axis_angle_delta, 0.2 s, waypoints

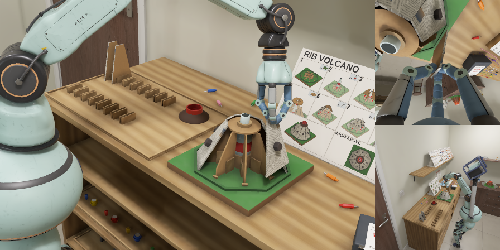R 442 -399 1003, -21 -27 -94, 2 -96 28, 0, tips 0 -9 145, 4 4 146, -5 4 145. Base. Camera -461 -985 1567, 62 62 -49, 71 -70 3

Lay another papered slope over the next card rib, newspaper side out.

position: 0.0 0.0 -1.6; rotation: -0.09 -0.73 0.67 0.6; gripper: 5.0; thumb: 0.0 3.4 -2.7; index: -3.7 -2.3 -4.5; middle: 3.7 -2.2 -4.2
base: 0.0 0.0 0.0
